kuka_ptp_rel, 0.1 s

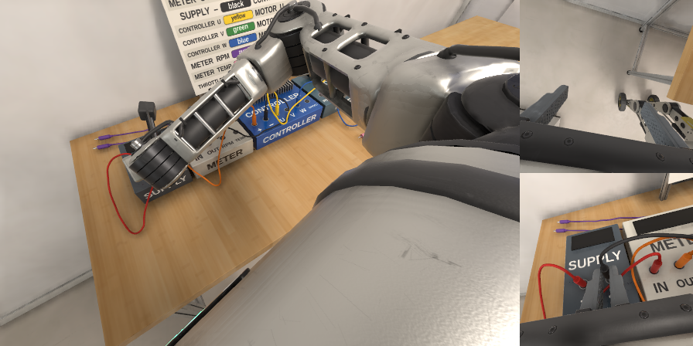R joints 83 28 -110 115 25 -86 110, 491 -99 100, 75 -13 -64, -17 -99 0, 11. L joints -25 66 52 127 84 -111 11, 294 429 216, 20 -3 -98, -15 -99 0, 110. Torso joints 475. Base. Head -43 54. Camera 93 -49 478, 43 -39 -81, -68 -73 0

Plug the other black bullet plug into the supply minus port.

R: PTP_REL {A1 -0.31, A2 -0.02, A3 -0.14, A4 -0.28, A5 -0.35, A6 0.23, A7 0.07}
R: GRIP(0.0)
